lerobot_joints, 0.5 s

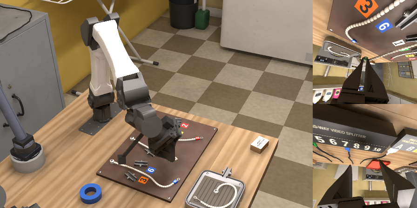R joints -5 -28 133 41 79 -31, 315 -314 110, 57 13 -81, -43 89 -16, 75. L joints 32 11 108 42 130 61, 415 169 73, 55 41 -73, -59 81 1, 10. Camera 870 -605 899, -44 69 -58, 85 52 -3
{"right_j1.pos": -5.2, "right_j2.pos": -28.5, "right_j3.pos": 133.0, "right_j4.pos": 40.8, "right_j5.pos": 79.4, "right_j6.pos": -30.5, "right_grip.pos": 100, "left_j1.pos": 32.3, "left_j2.pos": 11.5, "left_j3.pos": 107.7, "left_j4.pos": 41.8, "left_j5.pos": 129.9, "left_j6.pos": 61.0, "left_grip.pos": 13}

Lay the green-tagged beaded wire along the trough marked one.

{"right_j1.pos": -5.2, "right_j2.pos": -28.5, "right_j3.pos": 133.0, "right_j4.pos": 40.8, "right_j5.pos": 79.4, "right_j6.pos": -30.5, "right_grip.pos": 100, "left_j1.pos": 31.9, "left_j2.pos": 14.4, "left_j3.pos": 110.7, "left_j4.pos": 35.7, "left_j5.pos": 128.9, "left_j6.pos": 60.0, "left_grip.pos": 0}
